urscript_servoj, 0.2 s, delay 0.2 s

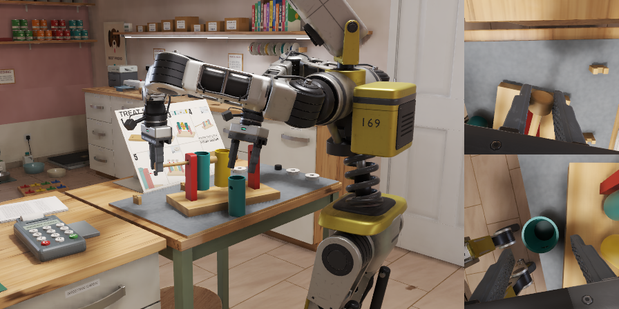R joints 100 13 -103 117 -93 60 24, 314 70 1008, 5 31 -95, 98 -17 0, 70. L joints 108 36 -120 84 -73 74 -72, 510 211 1012, 0 1 -100, 91 -42 0, 27. Torso joints 473. Base. Camera -492 1272 1390, 56 -80 -23, -82 -57 -1
servoj([1.7457, 0.2325, -1.7962, 2.0341, -1.6262, 1.0387, 0.4270]) # right
rq_move(93) # right
servoj([1.8906, 0.6259, -2.0897, 1.4747, -1.2759, 1.2846, -1.2610]) # left
rq_move(193) # left
set_torso([0.473])
set_base([0.000, 0.000, 0.0000])

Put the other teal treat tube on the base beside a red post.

servoj([1.6798, 0.1821, -1.8461, 1.9767, -1.7006, 0.9987, 0.4114]) # right
servoj([1.8902, 0.6255, -2.0902, 1.4747, -1.2764, 1.2838, -1.2597]) # left
rq_move(255) # left
set_base([0.000, 0.000, 0.0004])
